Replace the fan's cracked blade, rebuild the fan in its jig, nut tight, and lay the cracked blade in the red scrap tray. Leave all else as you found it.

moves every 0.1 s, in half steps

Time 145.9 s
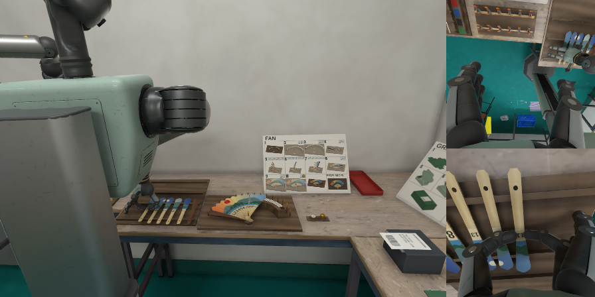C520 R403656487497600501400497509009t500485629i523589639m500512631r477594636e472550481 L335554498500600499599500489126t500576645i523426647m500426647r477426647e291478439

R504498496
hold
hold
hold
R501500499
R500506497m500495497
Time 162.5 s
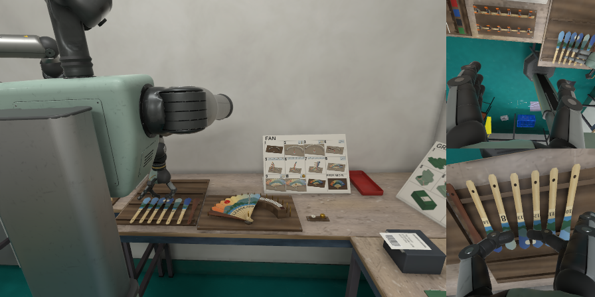C520 R427640485496600501401496516019t500481629i523598633m500517630r477599632e498541479 L335554498500600499599500489126t500576645i523426647m500426647r477426647e291478439

R620500488500506500500
R623500488500506500500r500502498e609484451
R620498488500506500500i500504496r500501499e601480446
R620498488499508501500e601484434
R620500488499508501500e594486427
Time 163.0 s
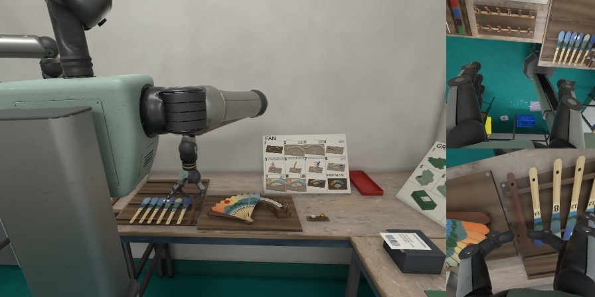C520 R460640483496600501403495522019t500481629i523598633m500517630r477602629e528537464 L335554498500600499599500489126t500576645i523426647m500426647r477426647e291478439

R620500488500506500500
R619498487500506500500i500504496
R623498488500508500500
R619498490500506500500
R619500490500506500500
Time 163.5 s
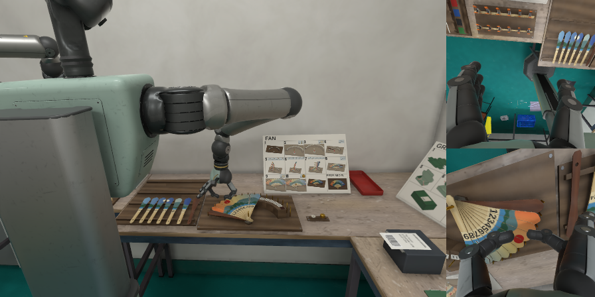C520 R493640480495600501404495528019t500481629i523598633m500517630r477602629e549534440 L335554498500600499599500489126t500576645i523426647m500426647r477426647e291478439

R620500488500506500500i500504496e542486420
R615504488500508500500
R600518491500506500500
R579534492500504500500
R542542495
